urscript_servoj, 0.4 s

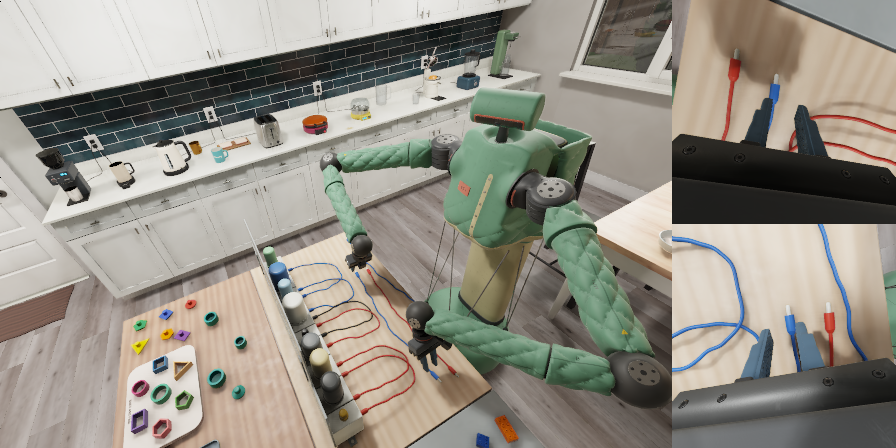R joints 83 43 -105 121 -108 95 -5, 609 -188 70, -1 -34 -94, -100 7 -2, 28. L joints 69 58 -88 120 -117 100 -24, 629 335 72, 0 35 -94, 100 6 2, 28. Torso joints 697. Base. Camera 1054 684 1120, -31 -72 -62, -88 47 -10
servoj([1.4485, 0.7517, -1.8393, 2.1060, -1.8901, 1.6599, -0.0882]) # right
rq_move(189) # right
servoj([1.1988, 1.0195, -1.5306, 2.0990, -2.0499, 1.7450, -0.4118]) # left
rq_move(190) # left
set_torso([0.697])
set_base([0.000, 0.000, 0.0000])

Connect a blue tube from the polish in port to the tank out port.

servoj([1.4414, 0.7582, -1.8361, 2.1076, -1.8724, 1.6671, -0.0619]) # right
servoj([1.1862, 1.0434, -1.5225, 2.1021, -2.0185, 1.7587, -0.3601]) # left
set_base([0.000, 0.000, 0.0001])
